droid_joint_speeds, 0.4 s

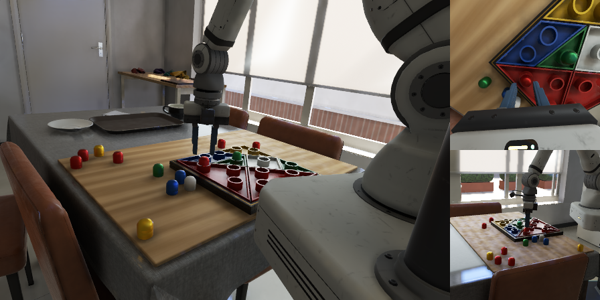R joints -26 34 118 0 28 36, 478 206 84, 0 0 -100, -17 -98 0, 34. Torso joints 484. Camera -200 398 321, 89 -33 -32, -32 -94 9

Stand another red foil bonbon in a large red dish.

[-0.23, 0.17, -0.41, 0.02, 0.27, 0.14, 0.65, 0.000]
